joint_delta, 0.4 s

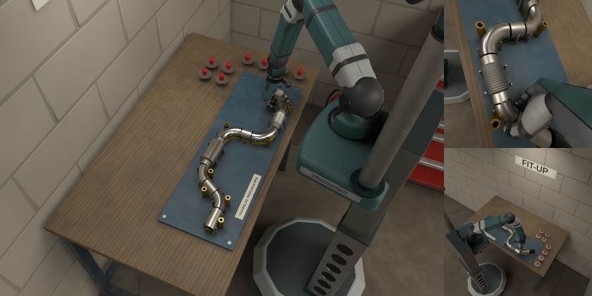R joints 33 65 101 14 -74, 400 -254 906, -45 -39 -80, 60 52 -60, 27, tips 15 17 124, 15 76 125, 6 43 73. Torso joints 880. Base. Camera -69 853 2162, 34 -49 -80, -82 -57 0

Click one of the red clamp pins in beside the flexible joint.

R503415544532516500t500500500i500500500m500500500 B500500500
